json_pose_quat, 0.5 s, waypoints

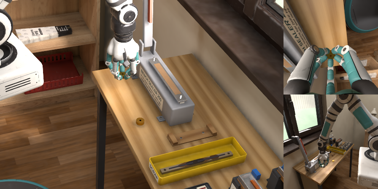R 496 -30 76, 6 2 -100, -11 99 1, 21, tips 0 -18 146, 17 -6 146, 10 15 146, -12 15 146, -17 -5 145. Base. Camera -294 -1063 1051, 50 59 -63, 80 -60 7
{"arm": {"position": [0.496, -0.030, 0.076], "rotation": [0.029, -0.054, 0.998, 0.009], "gripper": 0.021, "thumb": [0.000, -0.018, 0.146], "index": [0.017, -0.006, 0.146], "middle": [0.010, 0.015, 0.146], "ring": [-0.012, 0.015, 0.146], "little": [-0.017, -0.005, 0.145]}, "base": [0.000, 0.000, 0.000]}

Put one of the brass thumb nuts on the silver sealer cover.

{"arm": {"position": [0.576, -0.039, 0.148], "rotation": [0.025, -0.460, 0.887, 0.025], "gripper": 0.007, "thumb": [0.000, -0.004, 0.138], "index": [-0.003, 0.001, 0.133], "middle": [-0.002, -0.003, 0.133], "ring": [0.001, -0.002, 0.133], "little": [0.002, 0.000, 0.133]}}
